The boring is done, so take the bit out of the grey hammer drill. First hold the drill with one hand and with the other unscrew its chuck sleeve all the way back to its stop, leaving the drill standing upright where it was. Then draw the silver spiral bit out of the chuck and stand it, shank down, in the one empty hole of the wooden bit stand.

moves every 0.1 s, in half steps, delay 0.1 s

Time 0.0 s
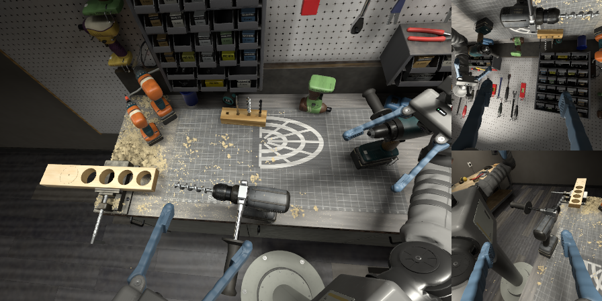C563 R562621301423548458454503589124e637669321 L483597266536545582409497542124e403627195

hold
R499502493500502496500 L498508510497504501500
R496506479501506487500 L495518524496510500500
R491510459501512477500 L490532541492518503500
R484516444502518468500 L487544553488526502500
R483518437503520467500 L487546553488528504500
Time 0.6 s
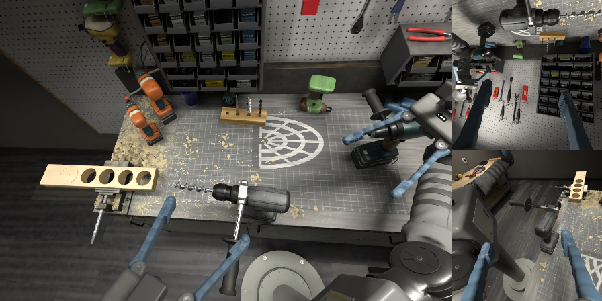C563 R561622297425554461457506590124e639666321 L482600270540548578412497547124e403629196

R482518439502520468500 L488544549488526502500
R484516444501518470500e542412476 L491540544490522503500
R483516448501518472492e522420488 L490536541490520503500
R478518448501520472500e480432518 L490540541490522503500
R473518444502524473500e424442553 L491542544490526504500
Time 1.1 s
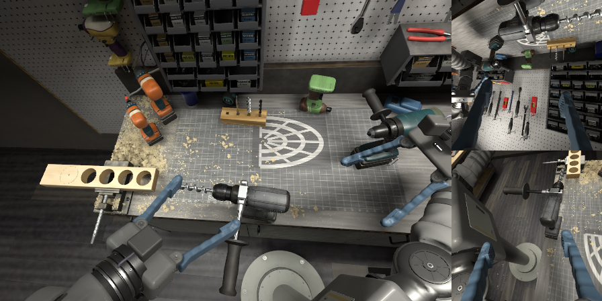C563 R557626285435571472472512595124e646649318 L479609280552555566421500562124e403636202

R469520440503526471500e381438575 L489548547488528504494
R461524432505532467500e352414578 L488554551485532505500
R450530426506538464485e329384564 L487566557483538506486
R436536424508546464500e316364544 L488574562481544505500
R424540428509550467500 L488578562478548506492
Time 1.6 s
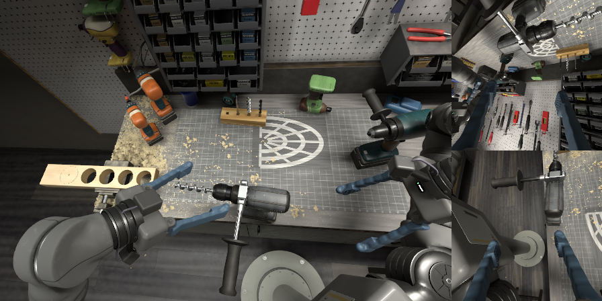C563 R550631272448585486495513599101e624634330 L477619290563562547437505577110e405639209

R411546442510554476500 L492580557476552505500
R399552457509556482500 L495580550477552508491
R392556484510552491500 L498580542477554508500
R390560511509544499500 L498580536477554508492
R398560545507530503500 L501578530475554507500
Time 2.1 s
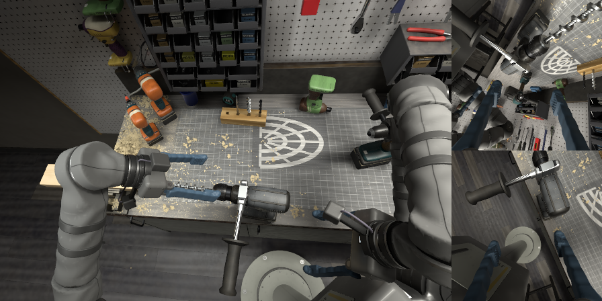C563 R531640263462592510533504594101e588608330 L476635300571570511468518593088e413636223

R411558574 L503578525475554507497
R435556596504496502500 L505568515478550506500
R458554613503480497500 L506558507483544506500
R481546611504468491500 L506548502485536505500
R496538600503464488500 L504540500487532505500
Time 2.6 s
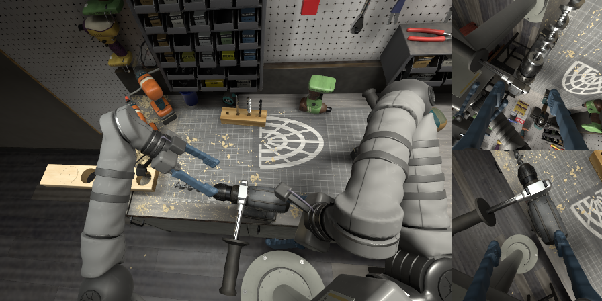C563 R516652278463592515537500593101e586613333 L476650304566571475501532595082e427628239

R505528578503466488500 L505534498490526504500
R509520558502472490500 L505528498491522505497
R507512535503482493500 L505520498494516504500
hold
hold
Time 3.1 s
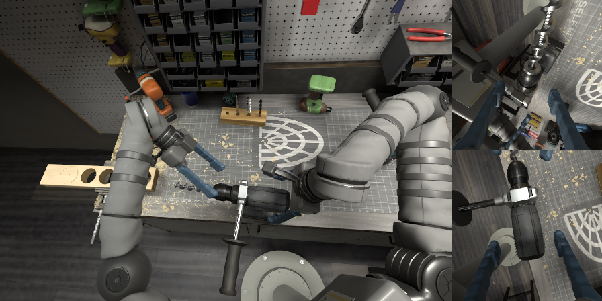C563 R517657292468594510518496598101e599622335 L477656304559571460515539591082e437623247

hold
hold
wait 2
R500512500500500500496 L504506495
R500526500500500500489 L507516492
R499546502 L510526487
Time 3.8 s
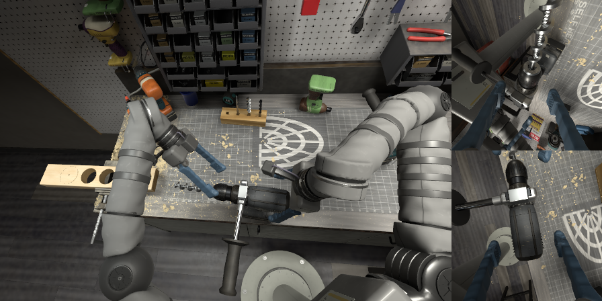C563 R517658292469594510517495598101e600622335 L478656303558571459516539591079e439622248

R497556503500498500484 L511534485501498498492
R494558504 L511538483
R490552503500498500494 L509540484501498498487
R490540504 L508536486
R490530503 L505532487500500500485
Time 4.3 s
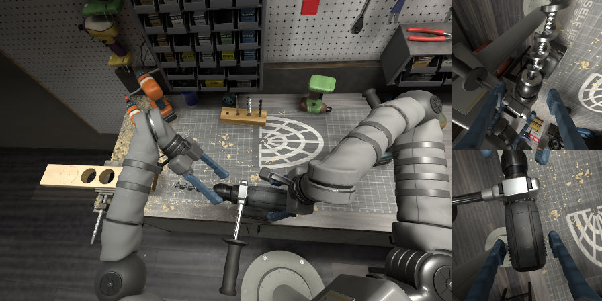C563 R516668293469594510516495599082e600628336 L480663300559571460515539591074e432629245

L503526488
L501520492
L498512495
hold
hold
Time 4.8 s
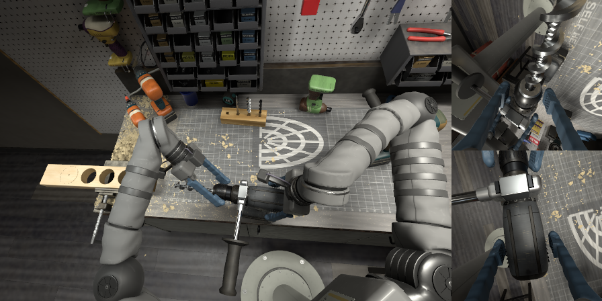C563 R515671293469594510516495599082e599630337 L480668299558571460515539591064e429634243

R500500500500500500463 L500500500500500500466
hold
hold
hold
hold
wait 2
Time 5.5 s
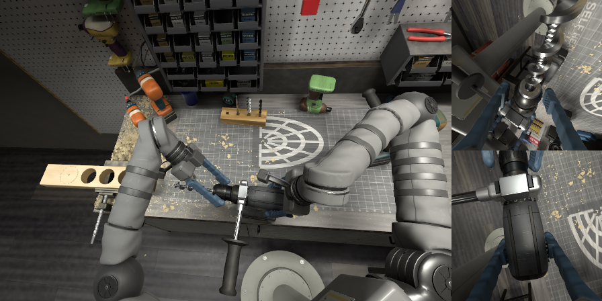C563 R515671293469594510516495599062e599630337 L480668299559571460515539591064e429634243

hold
hold
hold
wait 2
R500504500 L501500498521500496500e468530474
R500506500 L501500498547500491500
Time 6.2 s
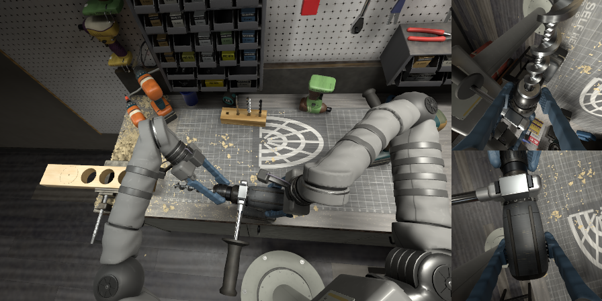C563 R515671293468594510516495599062e599630337 L480668299558571460515539591048e429634243

L501502498581500486500
L500500500605502480500
L500500500619502479500
L500494500624500477500
L499490497624500477500
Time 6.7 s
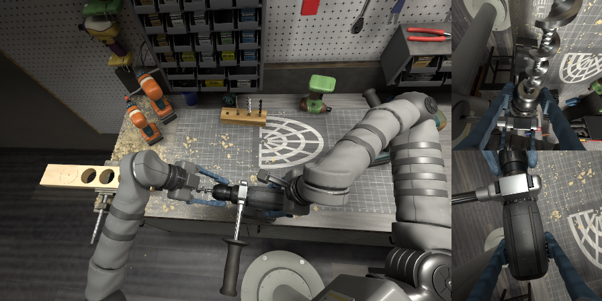C563 R515671293469594510516495599062e599630337 L480669299565576504517480597047e414650227

L499492497624500477500e475672345
L499492497626500478500e504678348
L500494496625502480500e535684357
R500506500500502500500 L500494494625502480500
L500496494622502481500
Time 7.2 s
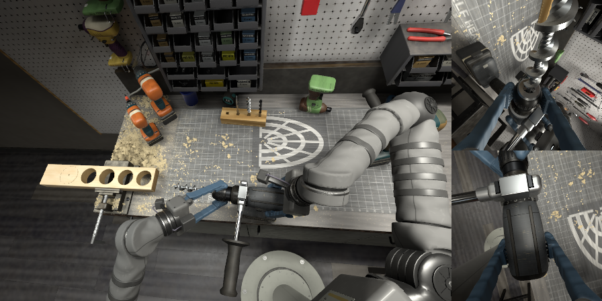C563 R515671293469594510516495599062e599630337 L481668300575537556507413548046e409683197

L499498493606500485500
R501506503 L498498495584498489500
L498500495552498493500
L499502497529498497500
hold
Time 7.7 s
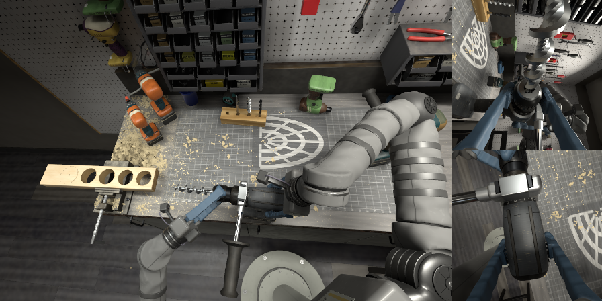C563 R515671293469594510515495599062e599630337 L480667299576491565497401490046e427712183

hold
hold
L498502495
L500500500500500500500
hold
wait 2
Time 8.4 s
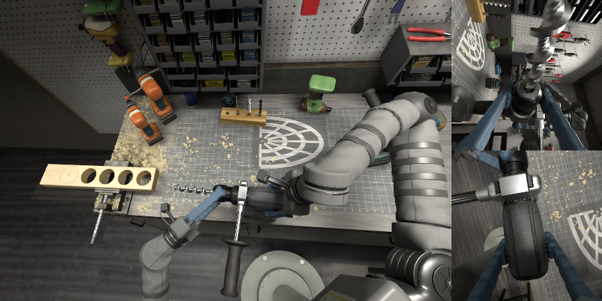C563 R515671293469594509515495599062e599630337 L480667300575489565497401488046e429713183

hold
L500500500500500500500
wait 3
L499502497502500501518
L499502493504502502500
hold
L499502493497502503500
L499502497475500507500
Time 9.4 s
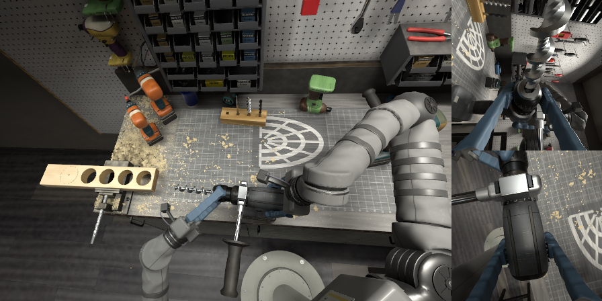C563 R515671293469594510515495599062e599630337 L480668299576489565497401487050e429713183

L500500500449500509500
L502500501416502515500
L500500500391500518500
L497500501376500523500e409310607
L494502500369498524500e440306635
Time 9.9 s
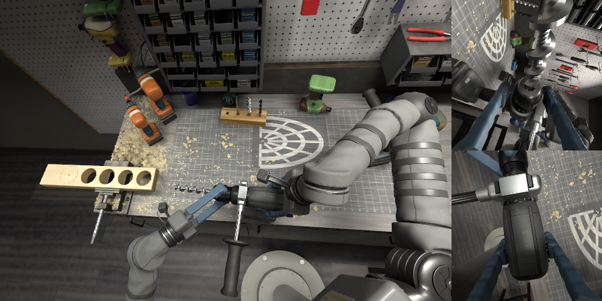C563 R515671293468594509515495599062e599630337 L481668299577518562504403524064e415696188

L494500500367498524500
L496498498365498525500
L497498497365500525500
L500496496366500525500
L500496496381500523500
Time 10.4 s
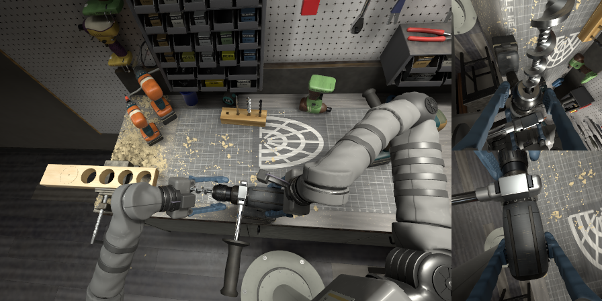C563 R515671293468594509515495599062e599630337 L480669299569570518515462591064e410659217

L500494496397500520500
L499494497420500515500
L500494500439500512466
hold
L500498500481500503500
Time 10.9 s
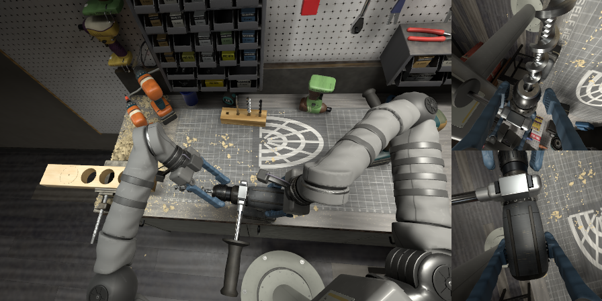C563 R515671293468594509515495599062e599630337 L480668298560572466516531594064e426636240

L500500500495500502500
hold
hold
hold
hold
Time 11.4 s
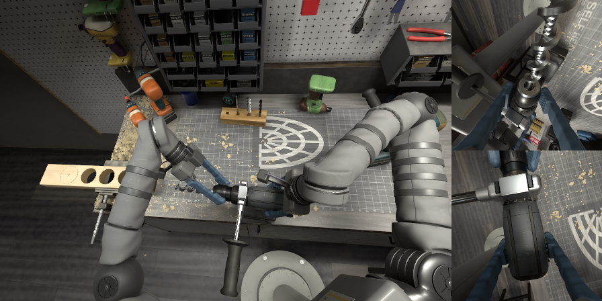C563 R515671293468594509515495599062e599630337 L480668298559570460515539591047e429634243

L500502500504500500500
L500502500523500496500
L500502500547500491500
L500504500579498487500e410584409
L499502502600498483500e401612382
L499500502616498480500
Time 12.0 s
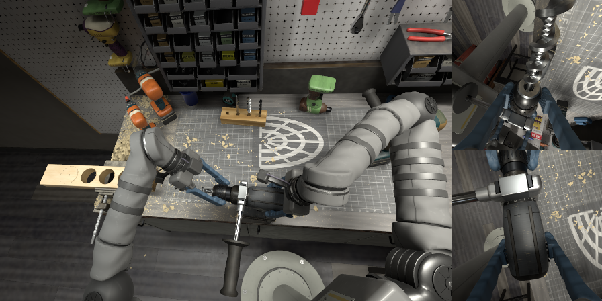C563 R515671293469594510515495599062e599630337 L480668298562576479517513598046e422639236

L499498502623500479500
L499498502624502477500
L499498502624502477500
L498498499623502479500
L500498500625502480500
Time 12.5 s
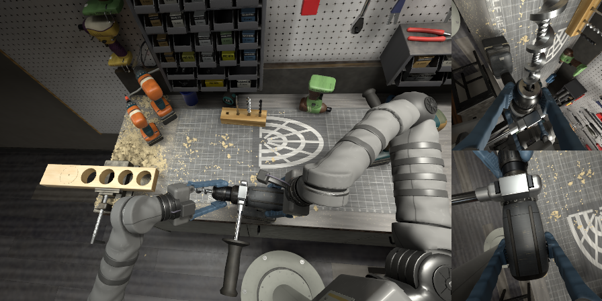C563 R515671293469594510516494599062e599630337 L480668299572557539512434574046e407667208

L501498498625500480500e564686375
L501498498620500480500e595686400
L499500497604498484500
L499500497583498488500
L498500499552498493500
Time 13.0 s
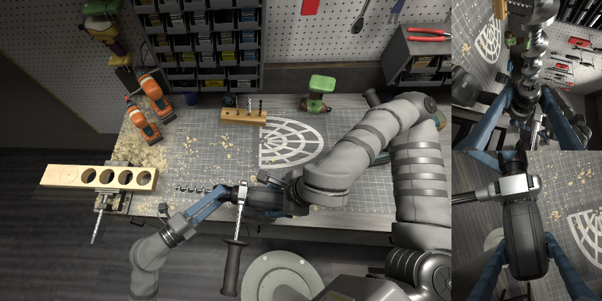C563 R515671293469594511516494599062e599629337 L480668299576502565499400504046e419703184

L498502499529498497500
hold
hold
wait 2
L500500500500500500500
hold
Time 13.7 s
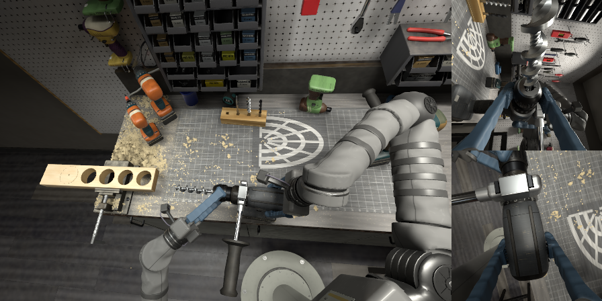C563 R515671293469594510516494599062e599630337 L480668299575489565497401488046e428712182

hold
hold
L500500500
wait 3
L498500499502500501518
L499502497
hold
L501502498497502503500
L500500500476502505500
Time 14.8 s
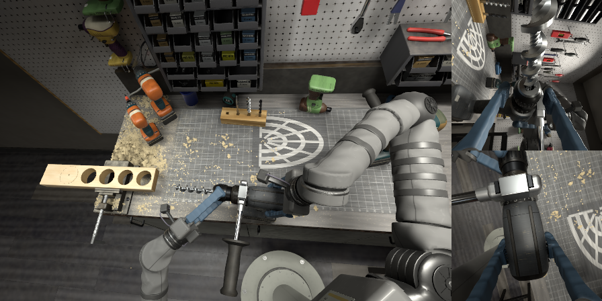C563 R515671293469594510516495599062e599630337 L480668299575489565497401487064e428713182

L500500500449502509500
L500500500416502515500
L500502500391500518500
L496502500374498522500
L494502500367498524500
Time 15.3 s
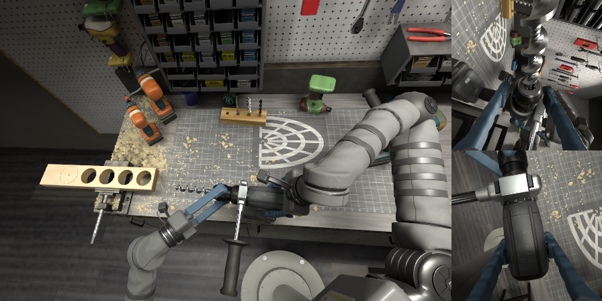C563 R515671293469594510516495599062e599630337 L481668299577518561504403524064e414695187

L494500500365498525500
L496498498365498525500
L497496497366500525500
L500496496369500524500
L500494496381500523500
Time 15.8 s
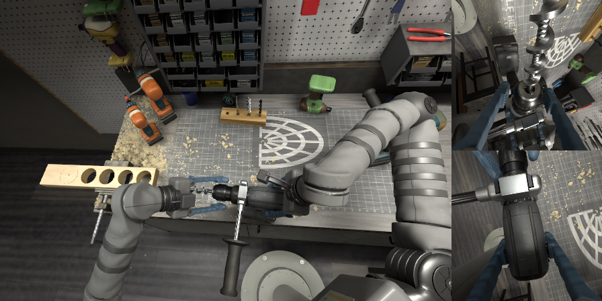C563 R515671293469594510516495599062e599630337 L480669299569570518515462591064e409658216

L499494497397500520500
L499494497418500516500
L500496500439500512466
L500496500463500506500
hold
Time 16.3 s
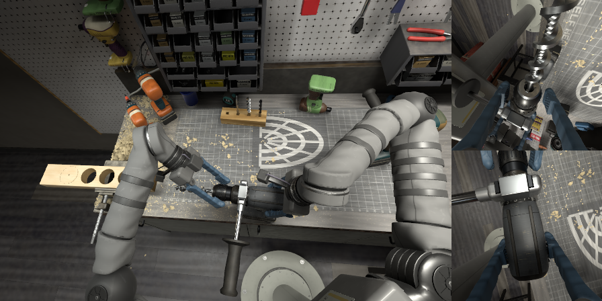C563 R515671293469594510516495599062e599630336 L480668298560572465516532594064e426635240

hold
hold
hold
L500500500502500501500
L500502500522500498500
L500502500546500493500e438550445
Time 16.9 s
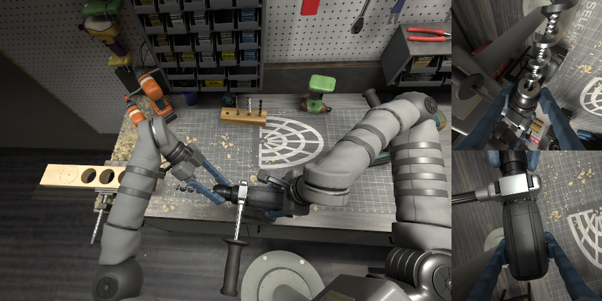C563 R515671293469594510516495599062e599630337 L480668299559570460516538591047e429633243

L500502500579498487500
L499500502601498481500
L499498502617498479500
L499498502624500477500
L499498502626500478500
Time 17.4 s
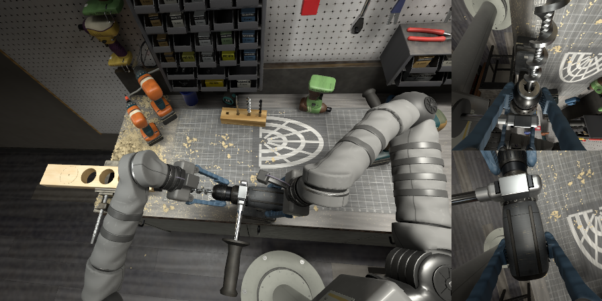C563 R515671293469594511516494599062e599630337 L480668299566575505516480597046e414648226

L500496500625502480500
L498498499625502480500
L501498498623502479500e530680359
L501498498625502480500e562686374
L501498498620500480500e592686402
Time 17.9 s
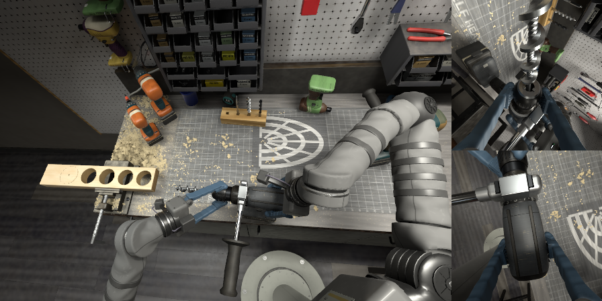C563 R515671293469594511516494598062e599629337 L480668299575536556507412548046e408680196

L499500497606498485500
L499500497583498488500
L499500497552498493500
L499502497529498497500
hold
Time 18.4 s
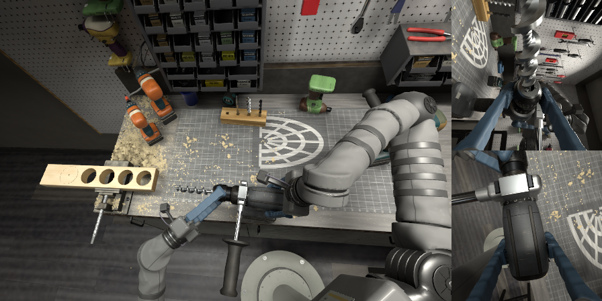C563 R515671293469594511516494599062e599629337 L480668299576491565497401490046e425710182

hold
hold
hold
L499502497513500501500
L501500498522502500500e540536508
L503498497527502498500e607580535
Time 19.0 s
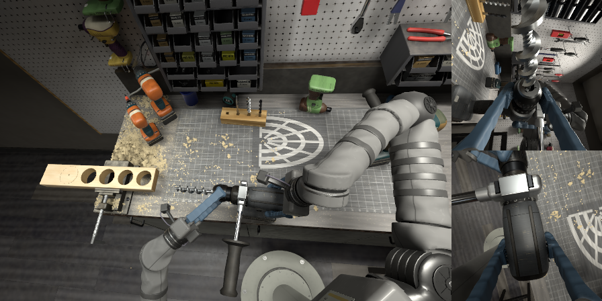C563 R515671293469594511516494599062e599629337 L480668299575488565496401486046e427712182

L499502497e623586544
L499502497513500499500e600566536
hold
hold
hold
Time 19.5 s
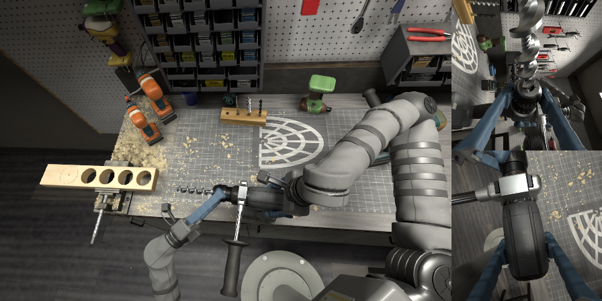C563 R515671293469594510516494599062e599630337 L480667299575481563495403476046e443724188

hold
L500500500500500500500
hold
hold
hold
L500500500
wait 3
L500502500502500501518
L498502499
hold
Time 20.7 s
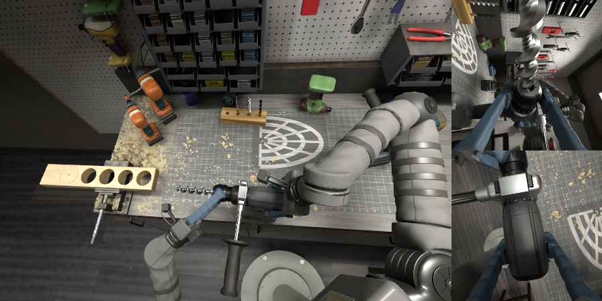C563 R515671293468594510516495599062e599630337 L480667299575481563495403476046e444724188

L498502499497500501500
L500502500477500504500
L501500498451500508500
L502500501420502515500e383406521
L500500500397502519500e361366549
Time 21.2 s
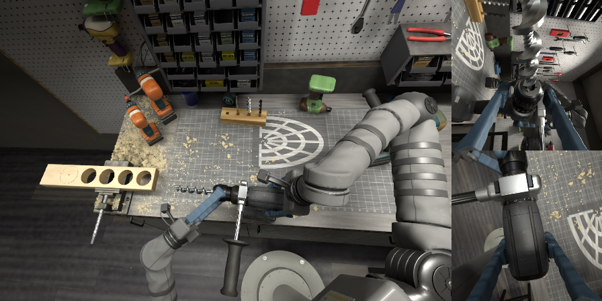C563 R515671293468594510516495599062e599630337 L480668299576492565498400490064e440721188

L497500501381500521500e363332582
L496502500374498522500e383312608
L494502500372496523500e414302625
L494500498374498522500e450304633
L497498497386498520500e481322626
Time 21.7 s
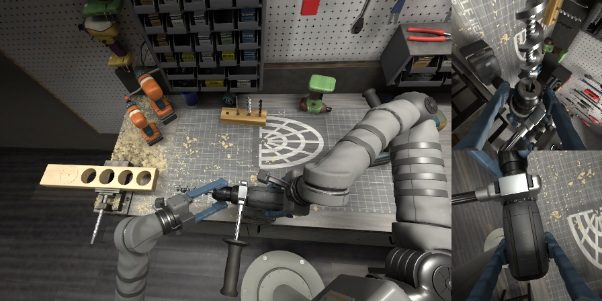C563 R515671293468594510516495599062e599630337 L481668299574550545511425566064e415691203

L497496497400498517500e503348609
L499496497420500515500e515382586
L499496497441500513466e519414564
L501498498465500507500
hold
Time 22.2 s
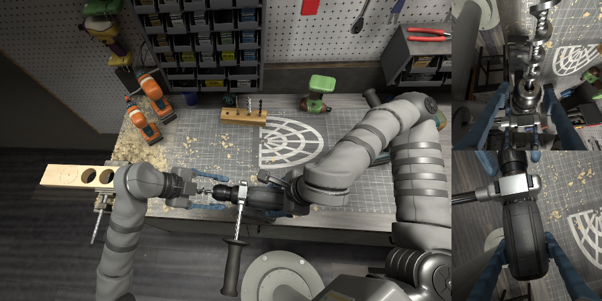C563 R515671293468594510516495599062e599630337 L480668299567574506516478596064e414662224

hold
L500500500
hold
L500500500503500499500
L500500500523500496500
L500500500549500492500
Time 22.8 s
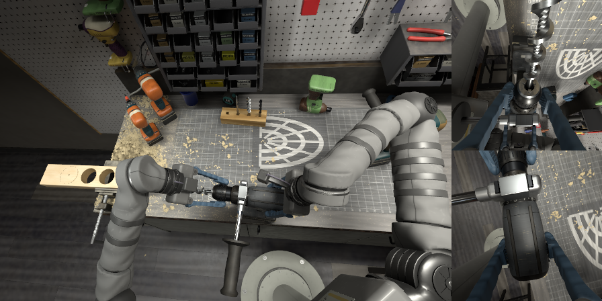C563 R515671293468594510516495599062e599630337 L480668299566575503516482597048e415659227

L501500503583500486500
L499500502606500483500
L499500502622500481500e512682365
L500498500628500479500e544698360
R500504500 L499498497628500479500e578698368
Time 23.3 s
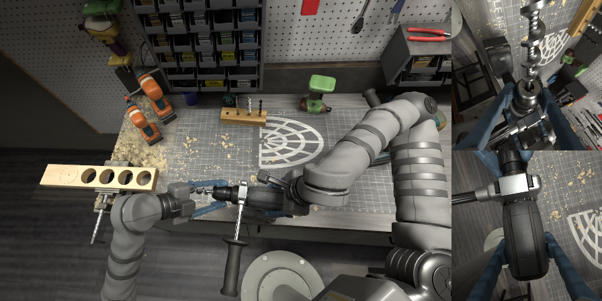C563 R515671293469594510516495599062e599630337 L480668299572558539512435575047e413680210

L499496497627502481500e608688384
L499498497609500482500
L497500497586498485500
L496500498555498492500
L496502498531500498500
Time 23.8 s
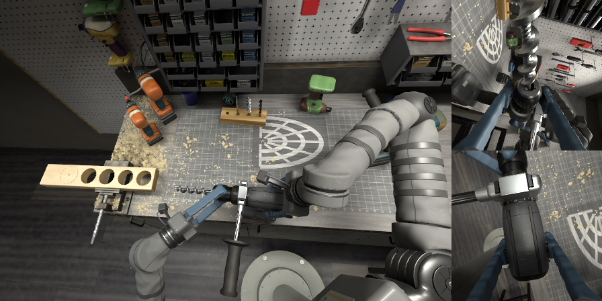C563 R515671293469594511516494599062e599629337 L481668299576504565500400507049e431714189

hold
L497502501
hold
hold
L500500500500500500500
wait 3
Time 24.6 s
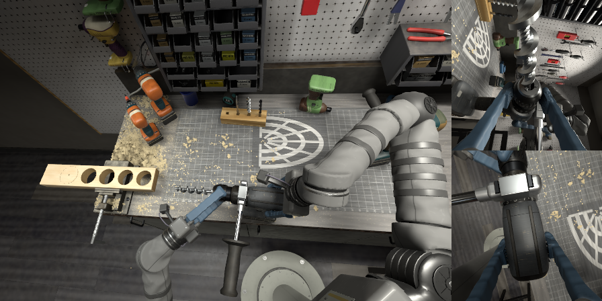C563 R515671293469594511516494599062e599630337 L481668299576495565499400494048e435718188

L500500500
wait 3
L498500499502500501520
L498502499
hold
R500504500498500499538 L494502498
R500502500 L482500480
R500500500 L465498460
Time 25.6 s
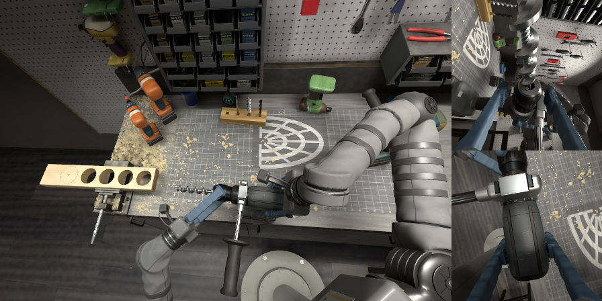C563 R515671293468594510516495599062e599630337 L480668299576495565499400493068e435718187

L444492432496500500500
R500494500 L427484414489500500500
R501472498 L419476402482500501500
R501446498 L416468399477500504500e443444416
R494414500 L417462397472502504500e442434420
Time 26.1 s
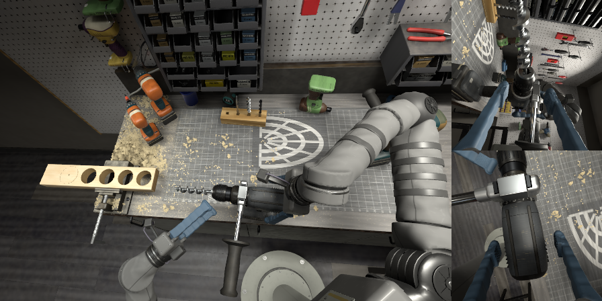C563 R515670293469594510516495599100e599629336 L469666286575498566499400498068e430715175

R484392502 L418456399472502504500
R461386506499502491500 L427456410475502503500
R440394510499502482491 L437460422480500502500
R414416515499502470500 L451468441484500502500
R397440519499502461479 L462474456488500502500
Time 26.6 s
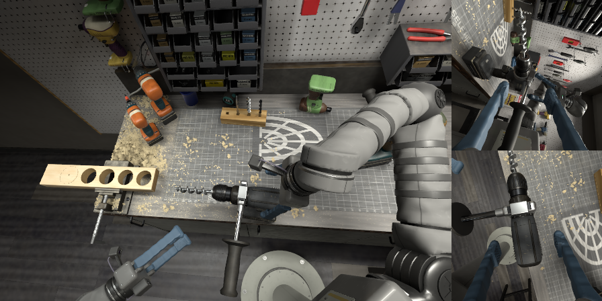C563 R510651294472596509516495599100e592616334 L454658267575512565502401516068e419701160

R387466518498504456500 L476484473
R380488520498504456486 L488492487
R377510521498504456500
R379528522498504456488
R383548521498504456500
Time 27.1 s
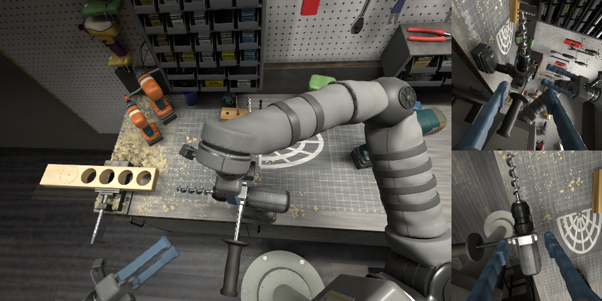C563 R488643297501600507516493598066e563599322 L449655261575516564503402521068e416696156

R393562519498504456491
R406582518497502454500
R420594515498502452500
R439596512500502459500
R458590507500502468500
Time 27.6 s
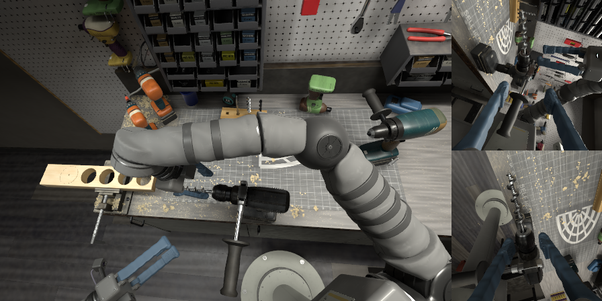C563 R468656301534594504516491598046e529600300 L449655261575516564503402521068e416696156

R477574504501500481500
R488560502
R495538502
hold
hold
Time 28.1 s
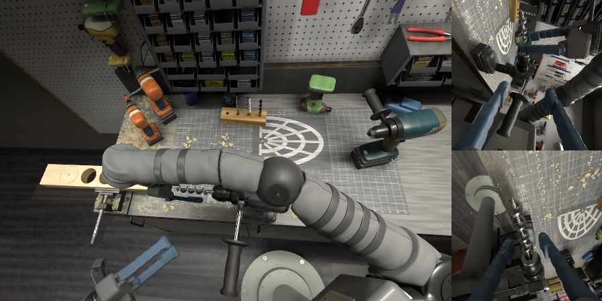C563 R462670302548588503515488598046e514612289 L449655261575516564503402521068e416696156

hold
hold
R500502500500498500460
R498504499502496501460
R499504497502498501460
